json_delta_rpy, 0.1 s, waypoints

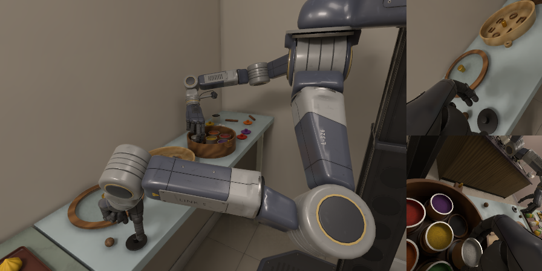R 534 -9 60, 10 10 -99, -72 69 0, 44, tips 15 15 124, 24 74 126, 6 74 125, -10 43 56, -22 42 51. L 396 482 56, 0 0 -100, -93 37 0, 54, tips 15 -12 125, 24 -81 126, 7 -81 125, -10 -40 66, -21 -40 59. Base. Camera 30 731 448, 50 -78 -39, -85 -52 -5

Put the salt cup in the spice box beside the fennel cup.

{"right": {"position": {"x": 0.0, "y": 0.8, "z": -8.7}, "rotation": {"roll": 0.1, "pitch": 0.3, "yaw": -0.1}, "grip": 0.31, "thumb": {"thumb_x": 1.4, "thumb_y": 18.0, "thumb_z": -3.0}, "index": {"index_x": -1.1, "index_y": -9.3, "index_z": -2.0}, "middle": {"middle_x": -0.3, "middle_y": -8.5, "middle_z": -2.6}, "ring": {"ring_x": -0.2, "ring_y": -0.1, "ring_z": -0.3}, "little": {"little_x": 1.0, "little_y": -1.4, "little_z": 1.2}}, "left": {"position": {"x": -0.1, "y": -0.1, "z": 0.1}, "grip": 0.34, "thumb": {"thumb_x": 0.0, "thumb_y": -10.4, "thumb_z": -0.1}, "index": {"index_x": 0.0, "index_y": 10.3, "index_z": -0.1}, "middle": {"middle_x": 0.0, "middle_y": 11.0, "middle_z": 0.0}, "ring": {"ring_x": 0.0, "ring_y": 0.0, "ring_z": -0.1}, "little": {"little_x": -0.6, "little_y": -0.1, "little_z": -1.1}}, "base": {"forward": -0.3, "left": 0.0, "turn_left": 0.0}}
